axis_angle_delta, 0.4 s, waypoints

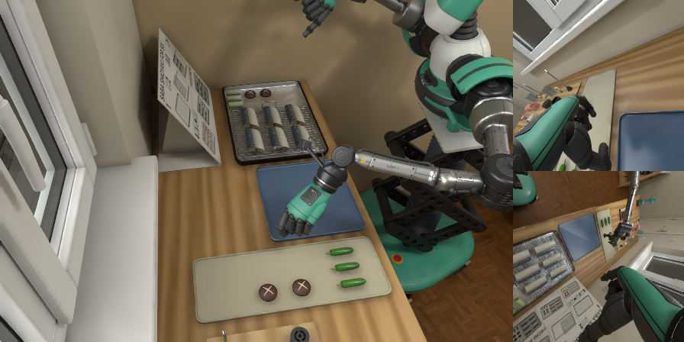R 535 33 420, 70 -22 -69, -16 88 -44, 72, tips 15 -12 123, 15 105 124, 6 43 74, -10 40 66, -21 40 59. L 563 465 71, 6 0 -100, -77 -64 -4, 34, tips 16 -13 110, 15 -80 111, 6 -43 74, -10 -41 66, -22 -39 60. Base. Camera 669 1104 890, -1 -72 -70, -100 1 0

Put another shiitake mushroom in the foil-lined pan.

right position: 0.0 0.0 0.0; rotation: -0.67 0.50 -0.54 0.1
left position: -1.1 13.0 0.0; rotation: -0.02 0.14 0.99 14.6; gripper: 3.3; thumb: 0.0 0.1 0.0; index: -0.1 0.0 -0.1; middle: 0.0 0.0 -0.1; little: 0.0 0.0 0.0
base: 0.0 0.0 0.0
